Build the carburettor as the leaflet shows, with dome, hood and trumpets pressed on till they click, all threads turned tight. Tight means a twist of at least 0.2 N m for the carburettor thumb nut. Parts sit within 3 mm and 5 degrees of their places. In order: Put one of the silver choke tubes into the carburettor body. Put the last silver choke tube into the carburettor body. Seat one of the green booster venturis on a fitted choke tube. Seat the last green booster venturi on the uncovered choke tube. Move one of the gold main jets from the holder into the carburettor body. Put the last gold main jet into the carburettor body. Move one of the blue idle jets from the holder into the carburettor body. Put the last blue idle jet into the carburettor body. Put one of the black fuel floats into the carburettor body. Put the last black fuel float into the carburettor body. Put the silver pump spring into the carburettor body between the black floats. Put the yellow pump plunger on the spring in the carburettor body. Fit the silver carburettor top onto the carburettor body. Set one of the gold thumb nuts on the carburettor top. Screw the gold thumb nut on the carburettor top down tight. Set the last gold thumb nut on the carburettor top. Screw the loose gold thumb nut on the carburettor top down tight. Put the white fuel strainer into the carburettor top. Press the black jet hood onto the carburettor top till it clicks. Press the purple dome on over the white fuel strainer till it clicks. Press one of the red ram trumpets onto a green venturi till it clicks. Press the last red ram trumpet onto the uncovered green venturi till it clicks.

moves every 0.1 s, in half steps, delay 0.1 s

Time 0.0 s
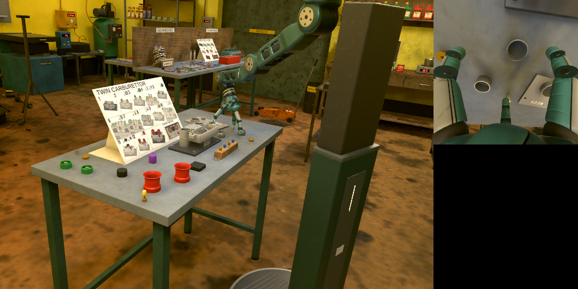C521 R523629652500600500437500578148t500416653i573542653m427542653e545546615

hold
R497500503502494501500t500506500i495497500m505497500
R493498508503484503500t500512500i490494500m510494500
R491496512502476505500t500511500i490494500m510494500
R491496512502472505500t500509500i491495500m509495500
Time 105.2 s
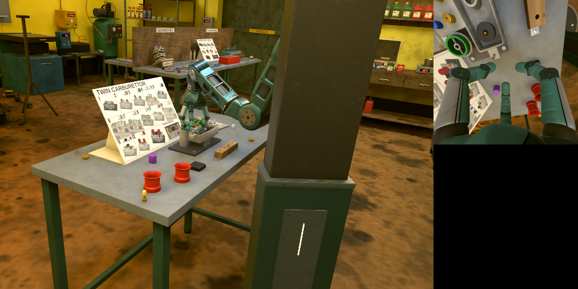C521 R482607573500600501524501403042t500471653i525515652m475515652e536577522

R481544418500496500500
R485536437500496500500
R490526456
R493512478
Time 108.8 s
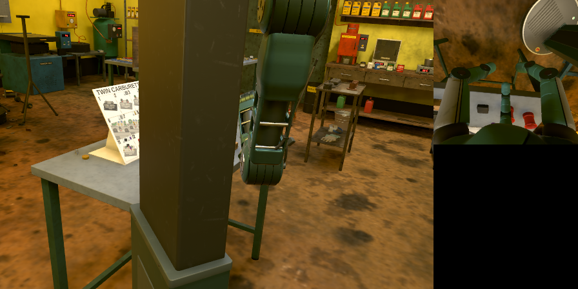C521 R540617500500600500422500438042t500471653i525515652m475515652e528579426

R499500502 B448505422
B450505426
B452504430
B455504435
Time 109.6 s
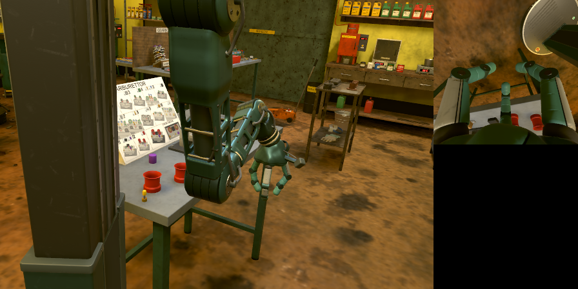C521 R542617466500600500402500479042t500471653i525515652m475515652e497579405

B469502460
B473502466
B477501470
B481501477
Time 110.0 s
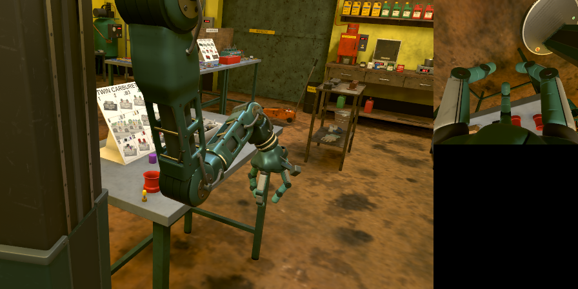C521 R539617456500600500400500493042t500471653i525515652m475515652e487579402

B485501482
R502502501 B489501486
B492501491
B496501495
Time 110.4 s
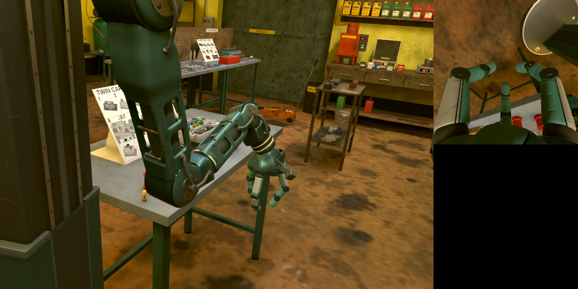C521 R537617453500600500400500498042t500471653i525515652m475515652e482579401

B496501496
B489501491
R500500500 B478501483
B467501482
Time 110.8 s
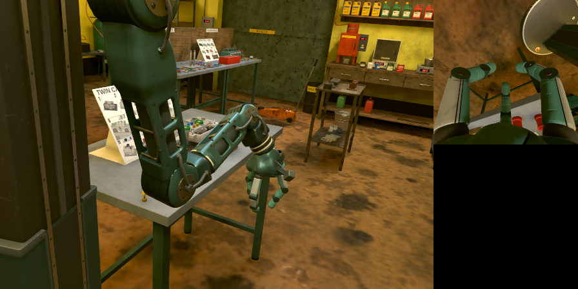C521 R537618450500600500400500501042t500471653i525515652m475515652e478579401

B458501481
B449501476
B442501470
R500500500 B437501465
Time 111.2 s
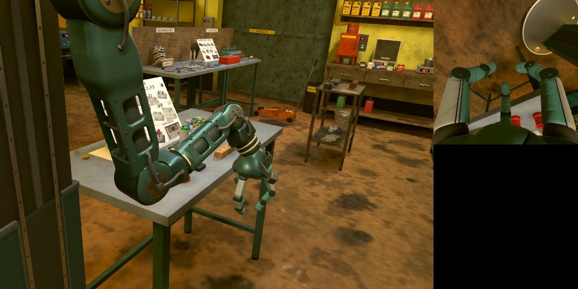C521 R525617448500600500400500509042t500471653i525515652m475515652e465579403

B433501461
B431501458
B430501456
B431502455
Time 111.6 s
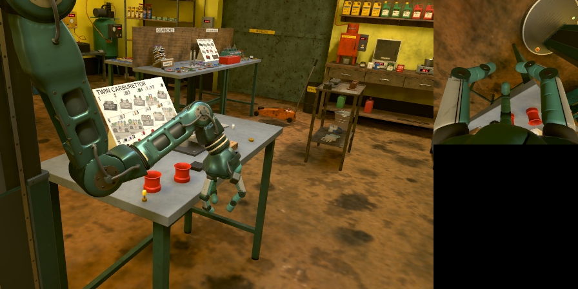C521 R505617446500600500402500521042t500471653i525515652m475515652e440579409

B434501455
B438501459
B444501462
B452501465
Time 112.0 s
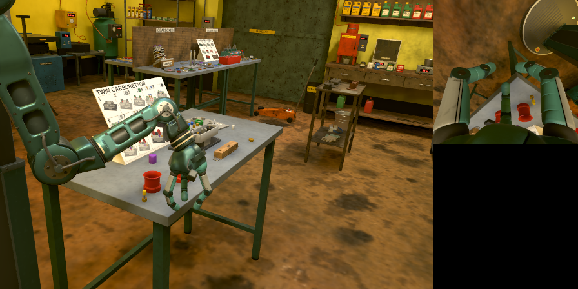C521 R485617446500600500406500533042t500471653i525515652m475515652e416579417

B461500471
B470500479
B480500485
R504502499 B490500492
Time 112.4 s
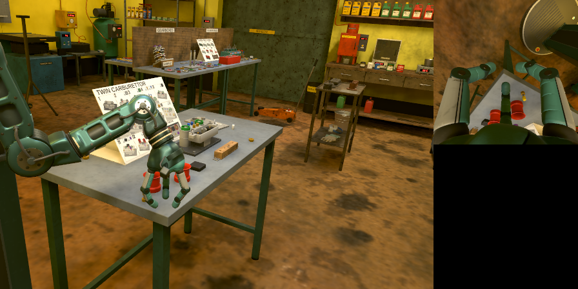C521 R472617447500600500409500541042t500471653i525515652m475515652e401579424

B495499503
B491499517
B482499533
R496498505 B474498548
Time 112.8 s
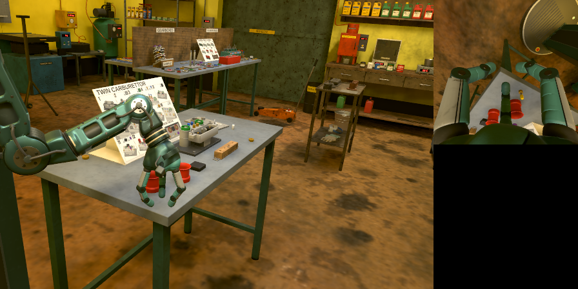C521 R470618450500600500408500540042t500471653i525515652m475515652e398579427

B467498561
R491496507 B463497569
B461497573
B461497573
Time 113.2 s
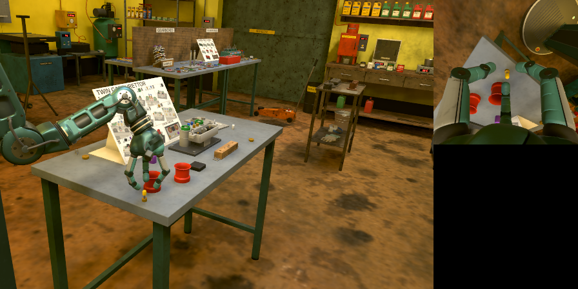C521 R453617475500600500403500525042t500471653i525515652m475515652e387579440

B462497569
R501500498 B465498563
B471498554
B478499541
